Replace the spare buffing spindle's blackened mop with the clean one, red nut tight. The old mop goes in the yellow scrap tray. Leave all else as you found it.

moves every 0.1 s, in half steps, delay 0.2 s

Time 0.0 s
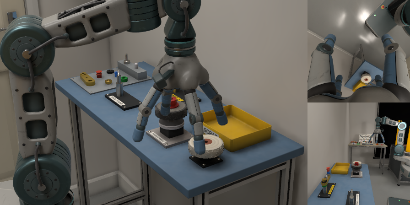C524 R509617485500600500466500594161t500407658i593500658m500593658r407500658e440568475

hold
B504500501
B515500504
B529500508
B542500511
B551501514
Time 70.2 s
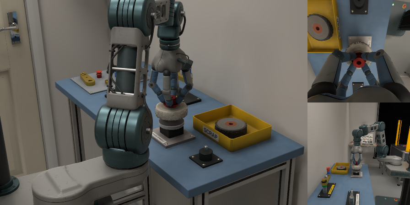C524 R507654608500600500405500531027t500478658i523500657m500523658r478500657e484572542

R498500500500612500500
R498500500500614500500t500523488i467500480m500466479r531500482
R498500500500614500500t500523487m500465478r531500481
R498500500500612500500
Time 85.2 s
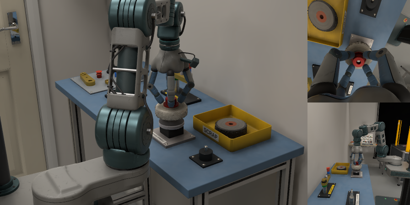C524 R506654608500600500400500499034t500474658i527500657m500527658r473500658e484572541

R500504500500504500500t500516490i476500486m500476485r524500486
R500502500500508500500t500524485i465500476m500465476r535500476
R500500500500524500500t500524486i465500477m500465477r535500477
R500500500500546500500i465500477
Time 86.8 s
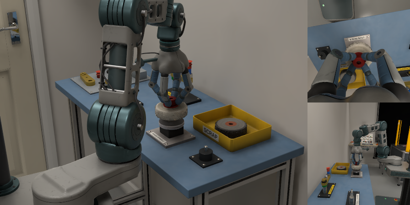C524 R507654608500600500548500588027t500477656i523500656m500523656r477500656e479571544

R500498500500612500500
R500498500500612500500
R500498500500612500500
R500498500500612500500
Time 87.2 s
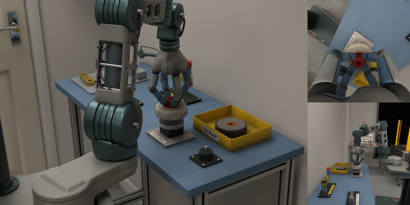C524 R507654608500600500597500524027t500477656i523500656m500523656r477500656e477570545

R500498500500614500500
R500498500500614500500
R500498500500612500500
R500498500500612500500
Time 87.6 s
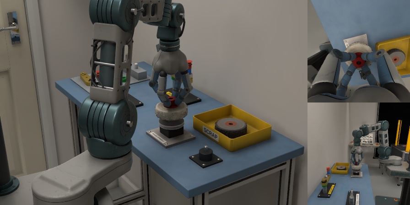C524 R507654608500600500583500444027t500477656i523500656m500523656r477500656e474570547

R500498500500612500500
R500500500500612498500
R500500500500602498500
R500498500500582500500t500522488i465499477r534499477
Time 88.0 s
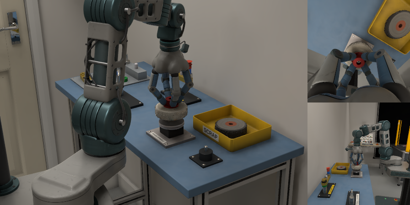C524 R507655608500600500515500401027t500477656i523500656m500523656r477500656e470570549

R500498500500552500500
R500498500500524500500i465499476r534499477
hold
hold
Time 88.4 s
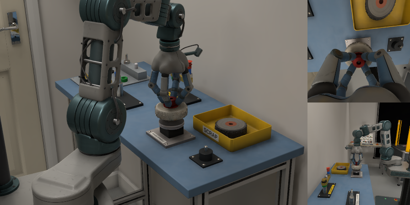C524 R506655608500600500464500407027t500477656i523500656m500523656r477500656e468570551

hold
Ri465499476r534499477
Ri465499476r534499477
Ri465499476r534499477
R500496500i465499476r534499477
Ri465499476r534499477
Ri465499476r534499477
Ri465499476r534498477
R500496500500498500500t500512495i481499490m500481490r519499490
R500496500500494500500t500499500i499500500m500499500r499500500
R500498500500492500500t500498500i502500500m500502500r498500500
R500498500500490500500t500496500i504500500m500504500r496500500
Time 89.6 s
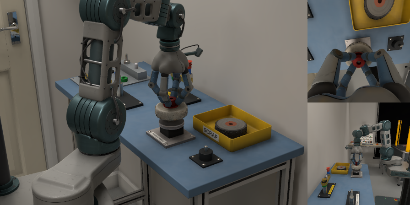C524 R506655608500600500464499407027t500477656i523500656m500523656r477500656e468570551

R500498500500476500500t500495500i505500500m500506500r494500500
R500500500500452500500t500495500i506500500m500507500r494500500
R500500500500426500500t500496501m500505501
R500500498500406500500i502500501r498500501
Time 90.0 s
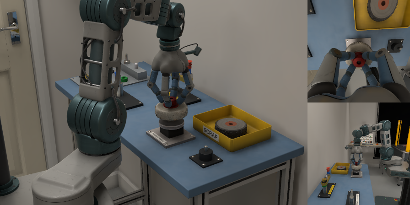C524 R507654608500600500474500403037t500472656i528500657m500528657r473500657e468570550

R500500498500394500500i501500501r499500501
R500500500500388500500
R500500500500388502500
R500500500500388502500
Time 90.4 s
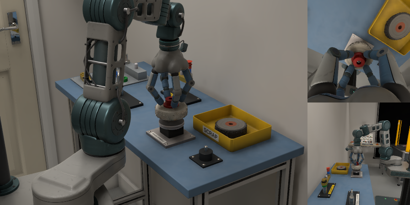C524 R507654608500600500538499407046t500468657i532500657m500533658r468500657e470570549

R500500498500388500500
R500498500502390500500
R500498500500390502500
R502500500500388500500
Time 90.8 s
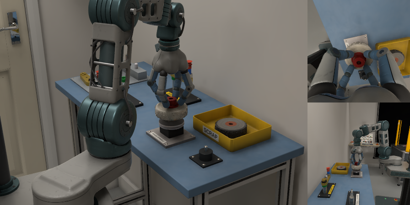C524 R507654608500600500594499466046t500468657i532500658m500533658r468500658e474570547

R500500500500388500500
R500498500500388500500
R500498500500390500500
R500500498500390500500
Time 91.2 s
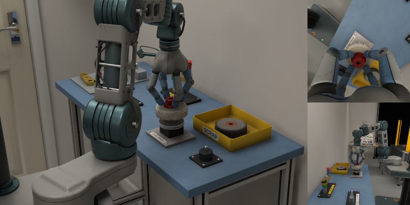C524 R506654608500600500589500546046t500468657i532500658m500533658r468500658e477570545

R500500498500388500500
R500500500500388500500
R500500500500388500500
R500500500500388500500
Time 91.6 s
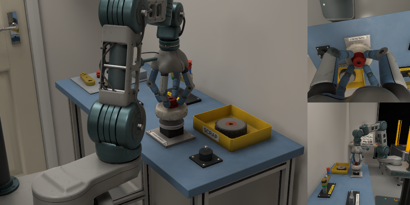C524 R507654608500600500527500596046t500468657i532500658m500533658r468500658e480571543

R500500500500390500500
R500500500498390500500
R500500500500388500500
R500498500500388500500
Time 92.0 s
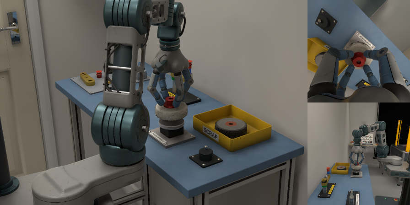C524 R507654608500600500447500585046t500468657i532500658m500533658r468500658e482571542

R500498500500390500500
R500500500500390500500
R500500500500400500500
R500500498500420500500
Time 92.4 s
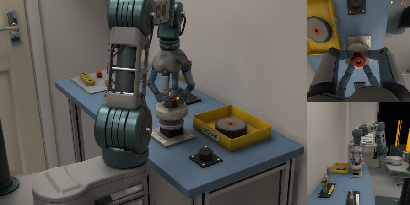C524 R507654608500600500402500519046t500468657i532500658m500533658r468500658e484572542

R500500500500448500500
R500500500502476500500
hold
R500498500500500500500
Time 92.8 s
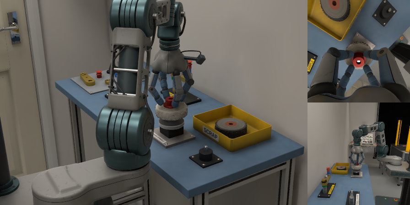C524 R506654608500600499408500461046t500468657i532500658m500533658r468500658e485573541

hold
R500500500
Rt500512500i488500500m500488500r512500500
R500502500i487500500
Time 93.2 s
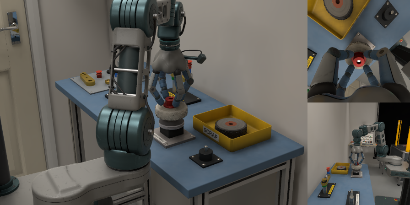C524 R506654608500600500409500458046t500468657i532500658m500533658r468500658e485573541

Rt500503500i497500499m500497499r503500499
R500502500t500506496i488500494m500488494r512500494
R500502500500504500500t500516491i474500485m500474485r526500485
R500500500500508500500t500525485i462500475m500463476r537500476
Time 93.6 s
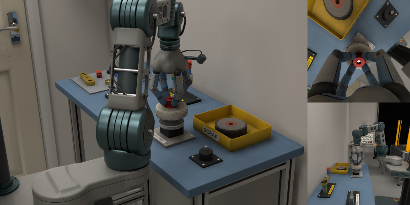C524 R507654608500600500409500458031t500476658i525500658m500525658r475500658e485573541

R500500500500522500500r536500476
R500498500500544500500
R500498500500570500500t500523487
R500498500500590500500
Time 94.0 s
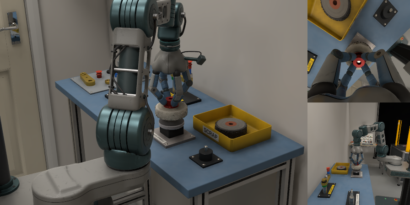C524 R507654608500600500406500465026t500478656i523500656m500523656r478500656e485573541

R500498500500604498500
R500498500500608498500
R500498500500608500500
R500498500500608500500
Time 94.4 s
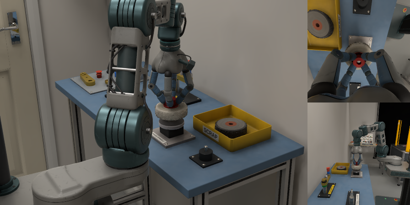C524 R507654608500600500404500527026t500478656i523500657m500523656r478500656e484572542

R500498500500608500500
R500498500500608500500e495500503
R500498500500608500500
R500498502500610500500
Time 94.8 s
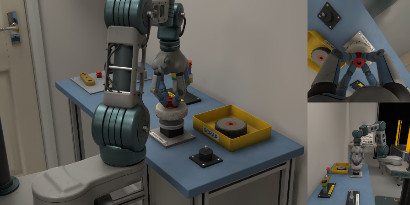C524 R507654608500600500452500588026t500478656i523500656m500523656r478500656e482571543

R500498502500610500500
R500498502500608500500
R500498502500608500500
R500498502500608500500
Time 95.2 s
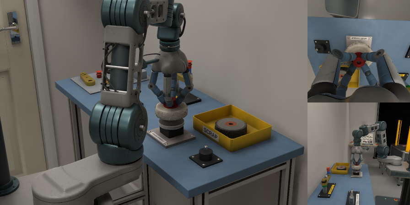C524 R507654608500600500530500595026t500478656i523500656m500523656r478500656e480571543

R500498502500608500500
R500498502500608500500
R500498502500608500500
R500498502500608500500
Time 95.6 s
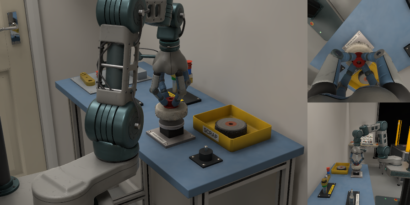C524 R507655608500600500589500545026t500478656i523500656m500523656r478500656e477571545

R500498500500608500500
R500498500500608500500
R500498500500602500500
R500498500500592500500
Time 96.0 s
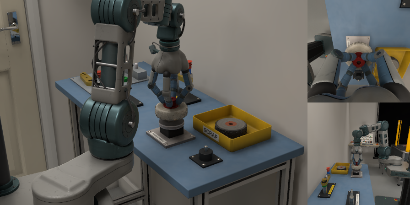C524 R507655608500600500594500467026t500478656i523500656m500523656r478500656e474570547

R500498500500582500500
R500498500500572500500
R500498500500562498500
R500498500500554498500
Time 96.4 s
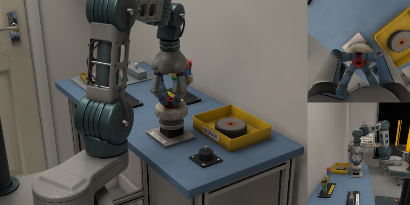C524 R506655608500600500552500415026t500478656i523500656m500523656r478500656e471570548

R500498500500548500500
R500498500502540500500
R500498500500530500500t500522488i463499475m500463476r536499476
hold
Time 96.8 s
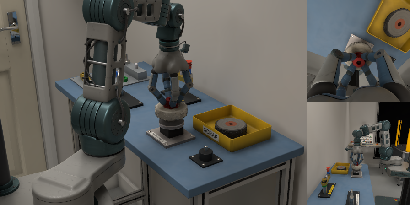C524 R506655608500600500518500402027t500478656i523500657m500523656r477500656e470570549

Ri463499475m500461474r536499476
hold
hold
R501498496502508500500
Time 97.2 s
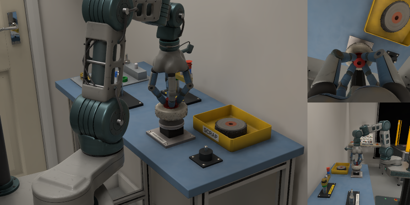C524 R506655609500600500506499400027t500479655i523500657m500525657r478500656e469570550

R501498496502512500500
R501498496500520500500
R501498496500528500500t500519489m501460473
R500498498500534500500
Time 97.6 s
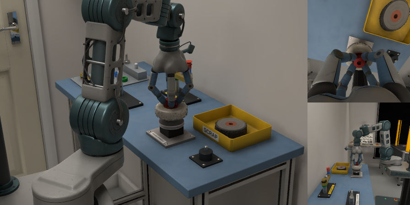C524 R507655609500600500501500400027t500479655i523500657m500525657r478500656e469570550

R500498498500536500500t500520489m501462474
R500500500500534500500
R500500500500532500500
R500500500500526500500
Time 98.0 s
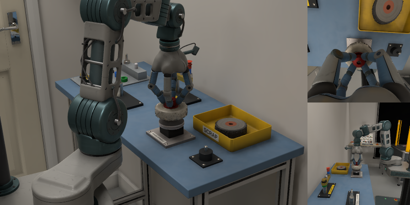C524 R507654608500600500479500402026t500478655i523500656m500523656r478500656e468570550

R500500500500518500500
R500500500500512500500
R500500500500510500500
hold
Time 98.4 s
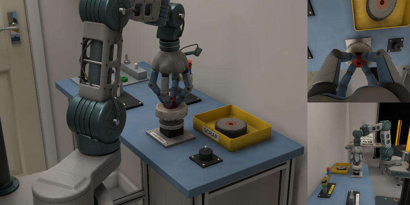C524 R507654608500600500467500405027t500478656i523500657m500523657r477500656e468570551

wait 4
R500502500
Re507500497
hold
hold
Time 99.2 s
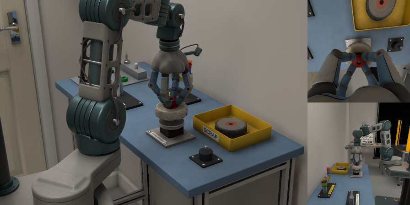C524 R506655608500600500467500406027t500478655i523500657m500523657r478500656e468570551

R500502500500504500500t500516492i470500482m501470482r528500483
R500500500500502500500t500506497i489500495m500489495r510500495
Rt500499500i501500500m500501500r499500500
R500498500t500497500i503500500m500503500r497500500
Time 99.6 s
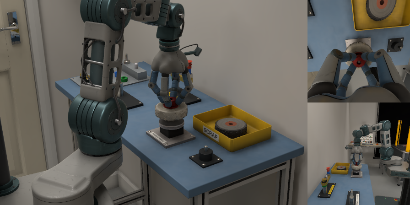C524 R507654608500600500468500405027t500477656i523500657m500524657r477500656e468570550

R500492498t500495500i505500500m500504500r496500500
R500484498t500481501i518500500m500518500r482500500
R500470500t500481501i518500500m500518500r480500500
R498454498t500487501m500513500r486500500
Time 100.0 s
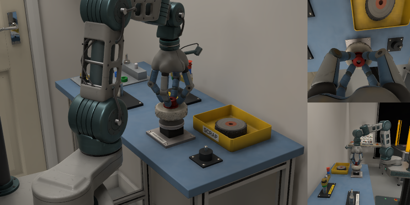C524 R507653608500600500466500406037t500472656i528500657m500528657r473500657e468570550

R489432484500492500500r494500500
R476418467500480500500i502500500
R463428448500472500500
R457448439500472502500
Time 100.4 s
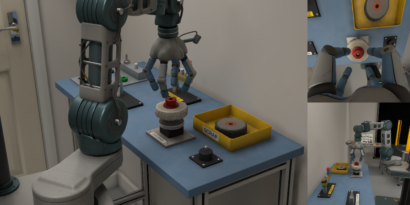C524 R505642606500600500470500405069t500456657i544500657m500544657r456500657e466569547

R465468449498478502500
R478480465498486502500
R489492484
R497498493
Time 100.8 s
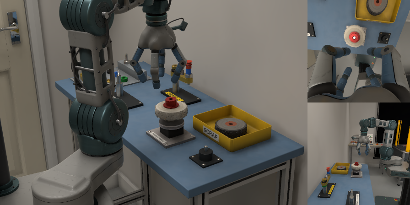C524 R497632595501600501487501401070t500456657i544500657m500544657r456500657e459568534

hold
hold
R500500500500498500500
hold
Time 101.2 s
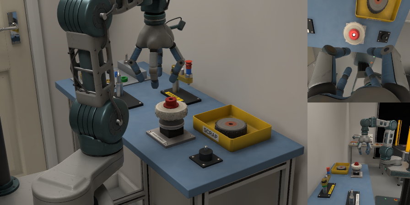C524 R497631594500600500488500401070t500456657i544500657m500544657r456500657e458568533

hold
hold
hold
hold
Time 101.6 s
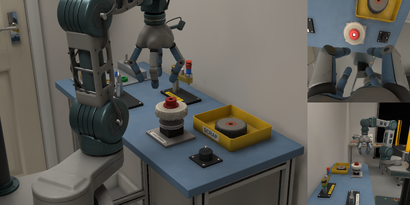C524 R496631594500600500489500401070t500456657i544500657m500544657r456500657e458568533

hold
hold
hold
hold
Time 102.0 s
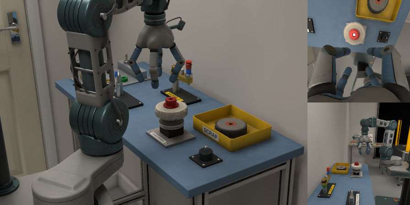C524 R496631594500600500489500401070t500456657i544500657m500544657r456500657e458568533

hold
hold
hold
hold
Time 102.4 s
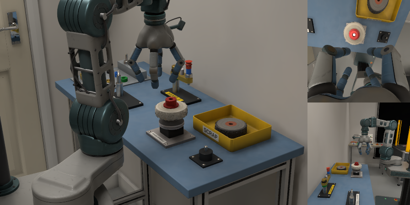C524 R496631594500600500489500401070t500456657i544500657m500544657r456500657e458568533

done
